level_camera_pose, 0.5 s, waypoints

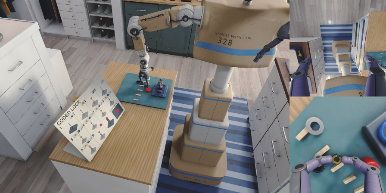R -10 1053 1184, 0 100 0, 55 0 -83, 18, tips 0 -20 130, 0 15 130. L 491 447 630, 0 100 -1, -97 0 22, 126, tips 0 75 146, 0 -74 147. Base. Camera 1062, 0 70 71, 100 1 0
R498763546500600500555500417018t500500500i500500500 L623612408500600499403500522126t500500500i500500500 B500500500

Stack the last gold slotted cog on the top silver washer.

R498761545500600500555500417001t500503499i500497500
